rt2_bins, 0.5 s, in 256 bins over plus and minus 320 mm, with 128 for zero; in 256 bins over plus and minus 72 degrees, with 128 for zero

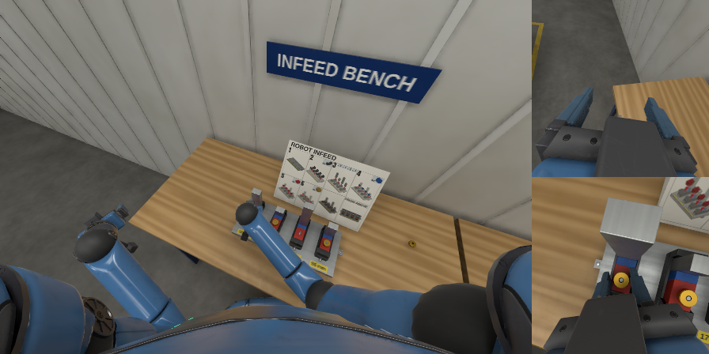R 500 48 84, 49 -1 -87, -3 -100 0, 35. L 392 507 265, 59 55 -60, 71 -70 5, 94. Base. Camera 105 -2 851, 61 -2 -80, -3 -100 0

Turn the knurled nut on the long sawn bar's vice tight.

0 128 128 128 128 127 188 255 128 128 128 128 128 128 0 128 128 128
